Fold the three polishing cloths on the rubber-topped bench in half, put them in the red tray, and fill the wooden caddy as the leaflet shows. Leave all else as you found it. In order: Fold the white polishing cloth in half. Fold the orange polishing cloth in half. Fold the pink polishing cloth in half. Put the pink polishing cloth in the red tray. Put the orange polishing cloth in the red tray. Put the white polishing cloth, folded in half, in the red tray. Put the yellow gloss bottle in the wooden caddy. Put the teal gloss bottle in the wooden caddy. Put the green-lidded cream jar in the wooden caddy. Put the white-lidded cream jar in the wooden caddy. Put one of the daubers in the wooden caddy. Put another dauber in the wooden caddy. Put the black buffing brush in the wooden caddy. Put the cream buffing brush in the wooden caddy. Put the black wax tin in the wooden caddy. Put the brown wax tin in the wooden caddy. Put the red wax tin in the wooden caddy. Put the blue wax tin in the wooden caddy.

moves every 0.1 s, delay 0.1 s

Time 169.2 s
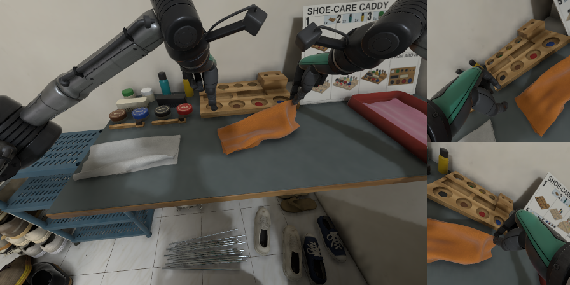C543 R551555347490598517502483599000t513541625i516554626m507545562r490543556l478541551e608541253 L498552344511599506499506400021t515478625i515429626m507456574r490460566l478461559e414540302 E514530

R507516505495499500500 L508515502495499500500
R506515507496500500500 L507514502496499500500
R506515508496500500500 L507513503496499500500
R505514509495499500500 L507513502496499500500
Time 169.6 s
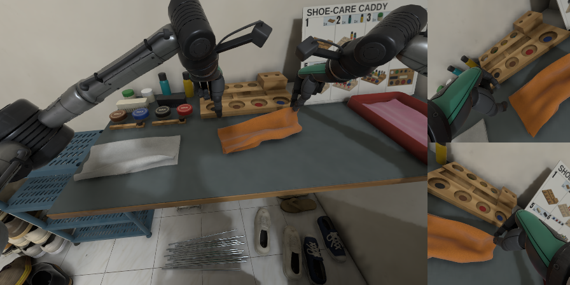C543 R554562349490599510502490600000t513541625i516554626m507545562r490543556l478541551e607542254 L501559345510599500500500400021t515478625i515429626m507456574r490460566l478461559e418542303 E514530

R504514509495499500500 L506513502496499500500
R503512508496500500500 L505512502
R502509505498500500500 L503508502498500500500
R501504502
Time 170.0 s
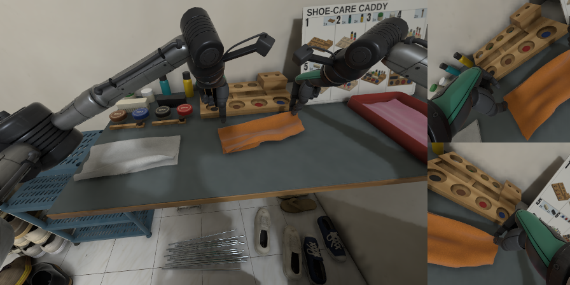C543 R555567352489599504501496600000t513541625i516554626m507545562r490543556l478541551e605544256 L503563346510599495501495400021t515478625i515429626m507456574r490460566l478461559e420544303 E514530

L501500499
R500499500500500500500
L500500500
hold
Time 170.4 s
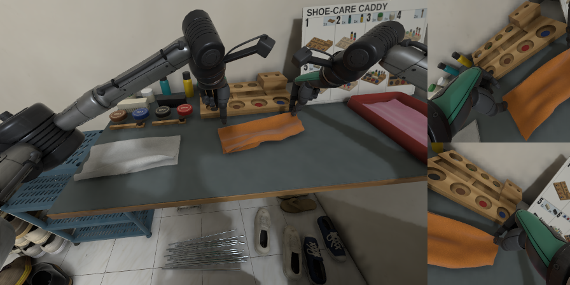C543 R556567352489599504500496600000t513541625i516554626m507545562r490543556l478541551e605544256 L503564346510599495501495400021t515478625i515429626m507456574r490460566l478461559e420544304 E514530

hold
hold
hold
R500499500
hold
hold
R500499499
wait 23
L501503500500499500500
